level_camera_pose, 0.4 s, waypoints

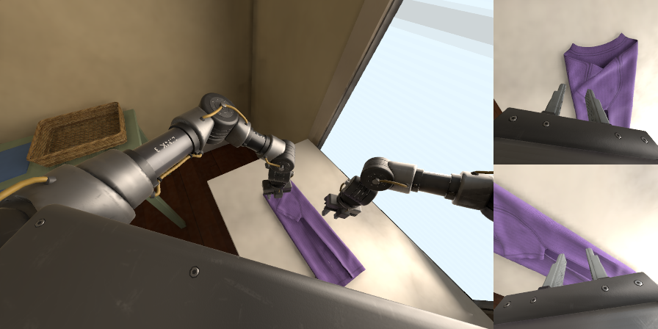R 349 685 233, -5 100 -3, 97 4 -25, 38. L 124 691 320, 5 100 2, 99 -5 10, 38. Base. Head 14 54. Camera 785, 0 81 58, 100 0 0
R587671308495600497597504475038 L531673330505600502599495510038 B500500500 E500500

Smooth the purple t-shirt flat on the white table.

R577673334494600497579502439038 L529675335506600503592496462038
